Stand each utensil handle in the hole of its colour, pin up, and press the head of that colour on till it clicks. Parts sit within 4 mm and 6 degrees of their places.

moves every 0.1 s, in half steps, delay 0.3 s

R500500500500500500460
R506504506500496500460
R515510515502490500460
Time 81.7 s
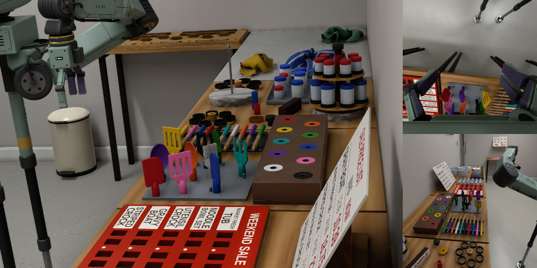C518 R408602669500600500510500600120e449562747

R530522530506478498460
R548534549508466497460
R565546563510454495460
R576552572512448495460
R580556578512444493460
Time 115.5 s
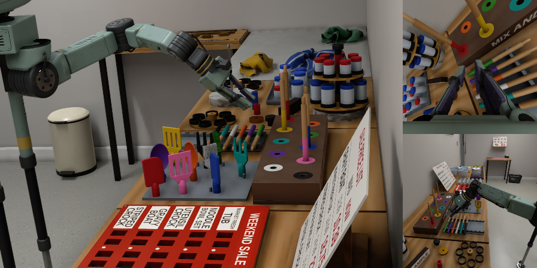C518 R520629727566575505441555441020e429580800

R444524478540536545500
R446526480536538547500
R446528480532540548500
R448528480528540548500
R452530482524538546500
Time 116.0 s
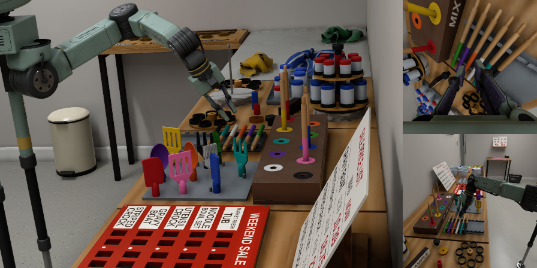C518 R505635722538590519410541485020e436571788

R461532485519534545500
R473528490513524533500
R486522495508516521500
R494512498503508510500
hold
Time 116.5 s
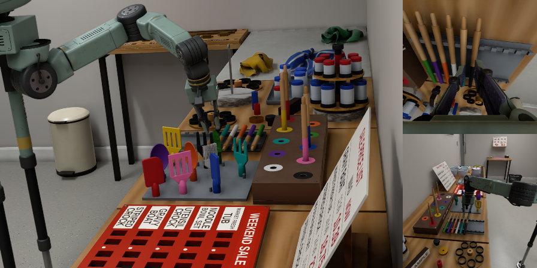C518 R495642719512595530402507518020e442572779

hold
hold
R500506500
R500514502
R500526502
R500530500
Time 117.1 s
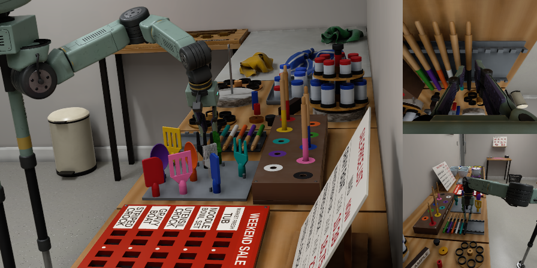C518 R494644718508595532403500523020e444574777

R500526500
R502518500500498500480
R504510500
R506504498
hold
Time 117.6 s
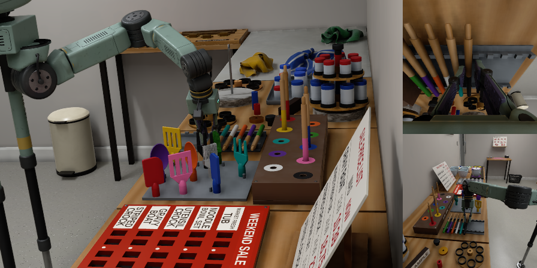C518 R494650719507595532403500523019e445577777

hold
hold
R502488500
R502470498498498496500
R507440489495488482500
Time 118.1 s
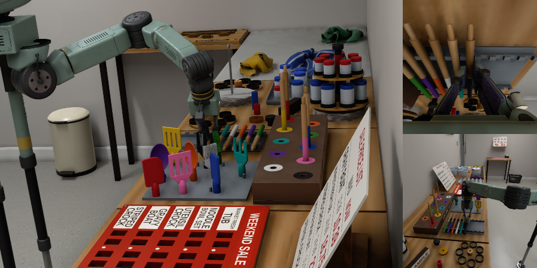C518 R494651718507595532402500522013e446577776

R514418475490476471500
R528410450485468461500e491462489
R541416427481464455500e504476474
R549428408476462454500e521504462
R553440402473464456500e527510454
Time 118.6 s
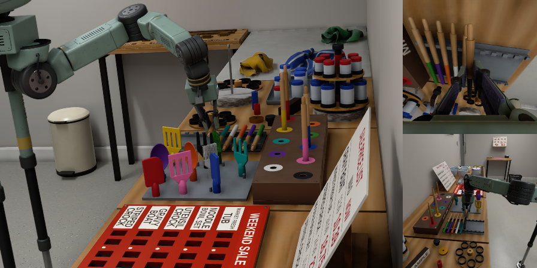C518 R497635713520594527402518508013e443570776

R556452397469464456500e526506446
R556458395467466456500
R558462389463466457500
R560468389461468459500
R560472389459470461500
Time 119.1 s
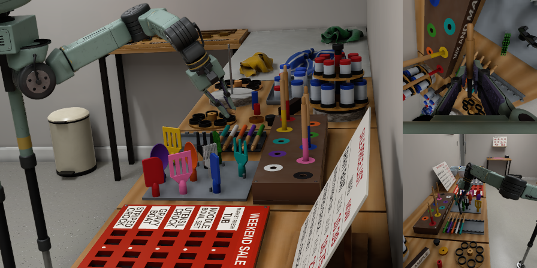C518 R510620688548587515419550468013e448570763

R558474389455474461500
R558476389453476463500
R558478389451476466500
R560480387449478466500
R558482389447482468500
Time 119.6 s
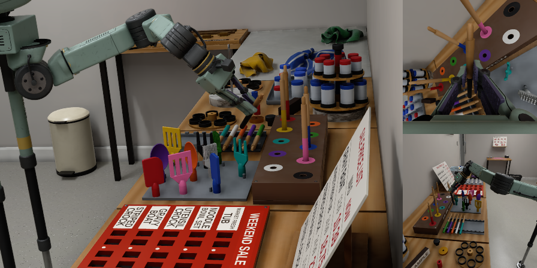C518 R525612659571570501450551430013e453573745

R558484389445484468500e506536419
R558488389444486470500
R552494398450490474500
R546506414456494479500
R528516446469498484500
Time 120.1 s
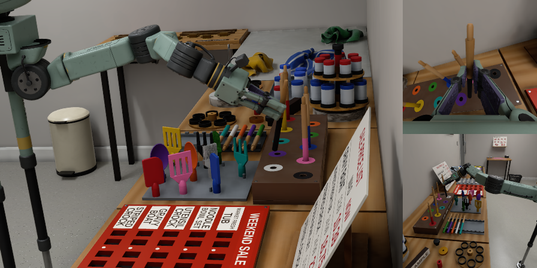C518 R539607630588547487475521406013e455582724

R514524473481500489500
R504518494
hold
hold
hold
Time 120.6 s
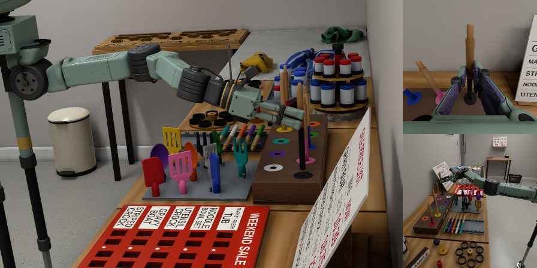C518 R545611618592533480479500402013e454591714

R500506502e500494498
R500512500500498500500e498492496
R500518500e498490496
R500520500e500496496
R500528502e500504502
R500538500500500502500
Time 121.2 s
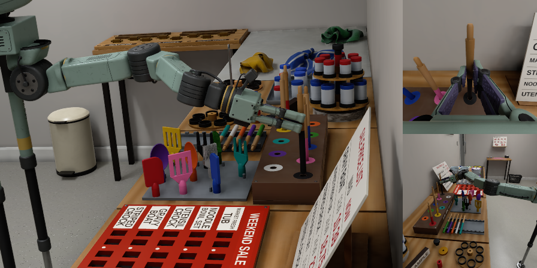C518 R545612618593532480479500402013e454590714

R502544500
R500540500
R500530500
R500522500e500502496
R500510500e498492500
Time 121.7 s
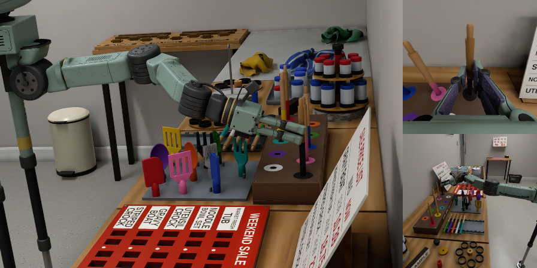C518 R545621618592533481480500402013e454593713

hold
hold
hold
R500500500500500500510
R500500500500500500507
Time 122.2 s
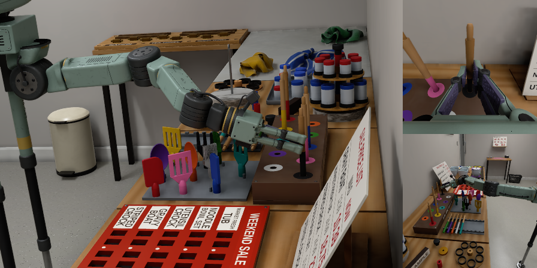C518 R545624618592533481480500402013e454593713

hold
hold
R494500500
R480498504
R457494509502500500500
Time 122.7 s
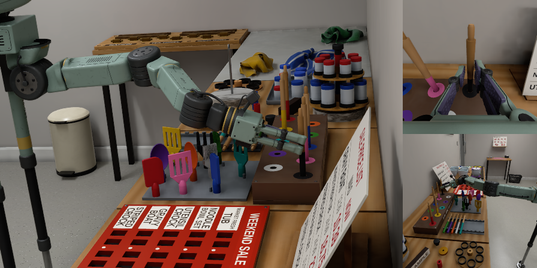C518 R545624618592533481480500402020e454593713

R429490515504500502500
R405488523519502509500
R393488538539506517500
R398490558554510524500e491424541
R404494580562514529500
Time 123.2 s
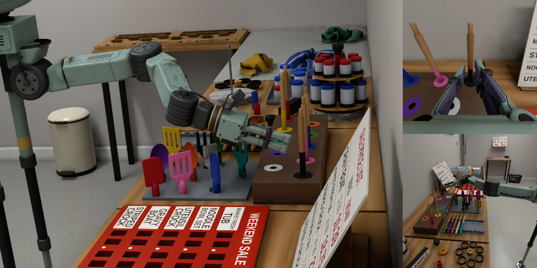C518 R531623621592536482479505402020e456589720

R419498596563516531500
R434502607559518534500e489456571
R449506616557522536500e494480581
R463506619553524538500e492488581
R473508622551528540500e492504583
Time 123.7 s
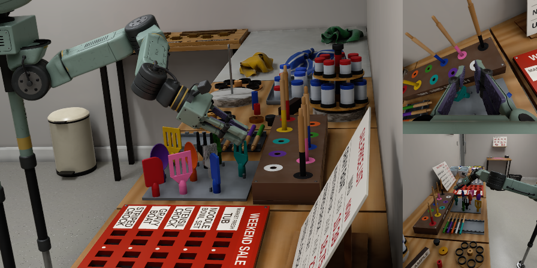C518 R509622642579561495461544419020e453572735

R479508624549530540500e490508579
R485510623545532541500
R487512625543534543500
R490516627542536545500
R491520623536536545500
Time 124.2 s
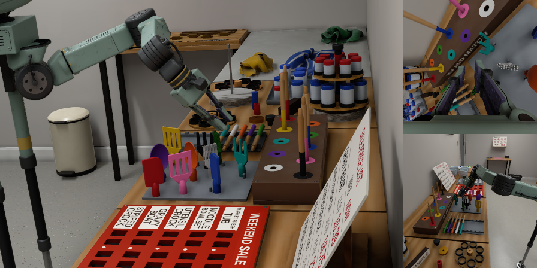C518 R503623673557582509429555456020e451572756

R491530623534538548500
R489540619530540550500
R490554605526538548500
R492566583521536545500
R494564553515528537500
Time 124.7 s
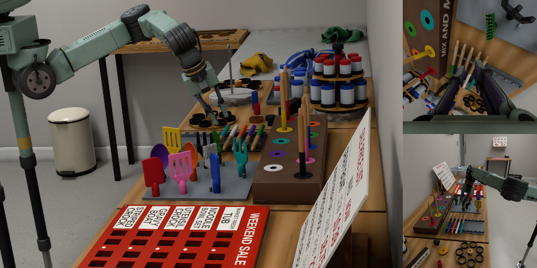C518 R501630704528593524404529499020e446572772

R496552528510520525500
R499532510505510514500
hold
hold
R500500500
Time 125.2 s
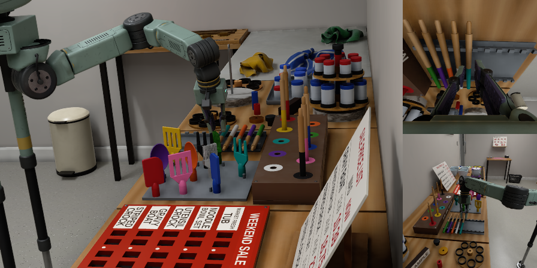C518 R500643717508595531403500522020e447578774

hold
R500504500
R502508500
R502518500
R502528500
R500532500
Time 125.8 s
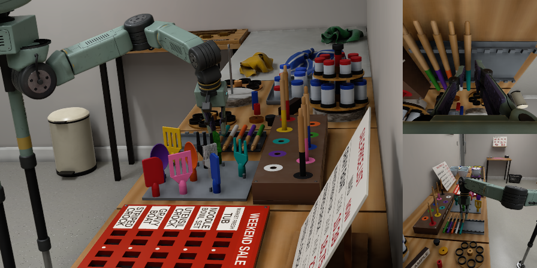C518 R500645717507595532403500522020e447579774

R500524500
R502514500500500500480
R504506498
R506502498
hold
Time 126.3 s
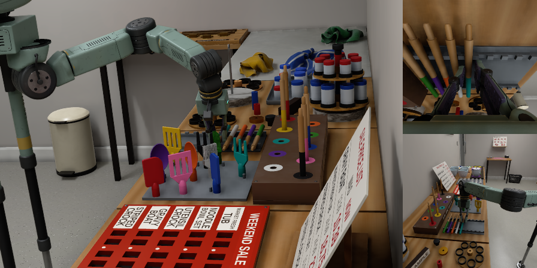C518 R500651717507595532403500522019e448582773

hold
hold
hold
hold
R500484500498498498500
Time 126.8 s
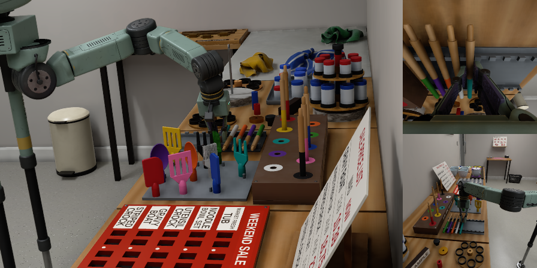C518 R501651717507595532403500522013e448582773

R502470500498494494500
R508454495493484481500
R515446489487474467500
R526442478483464455500
R534446471478460454500
R539448465472460452500
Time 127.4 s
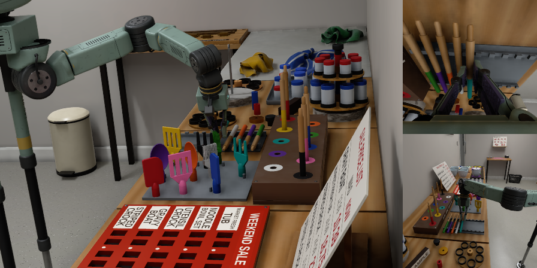C518 R502644716513595529402510514013e446578776

R541450463468462452500
R543450463464462453500
R545454462460462455500
R545456460459466457500
R547456458455466457500
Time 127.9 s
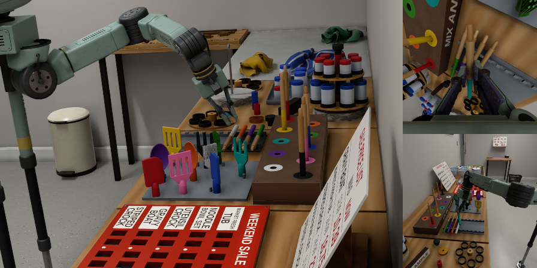C518 R511630708543588517415546475013e443573778

R547456458453470459500
R547460458449472462500
R547460458447474464500
R547460456445476464500
R549462456441480466500
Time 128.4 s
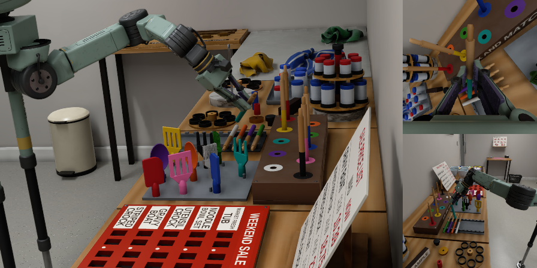C518 R523619697570572502448553433013e444578779

R549466458441482468500
R547474460444486472500
R541486463448490476500
R526504476462494481500
R511516489477498488500
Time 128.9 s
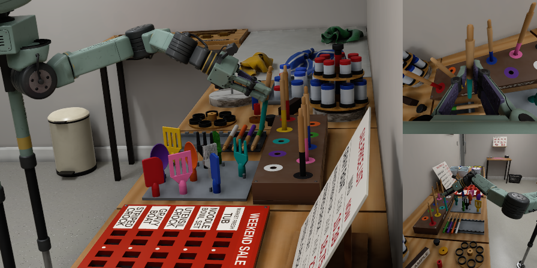C518 R534610687586549488473525407013e447588778

R504516496490500495500
hold
hold
hold
R498504500
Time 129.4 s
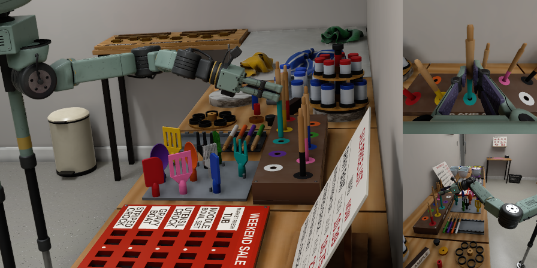C518 R540611681592533480479500402013e449603776

R498510500
R498516500
R500520500
R500528500
R500536500e500516498
R500542500e498520500
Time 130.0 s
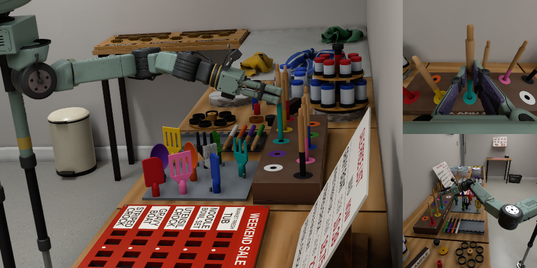C518 R539613681592533480479500402013e449604777

R500540500e498520500
R500532500e498518500
R500522500e500512498
hold
hold
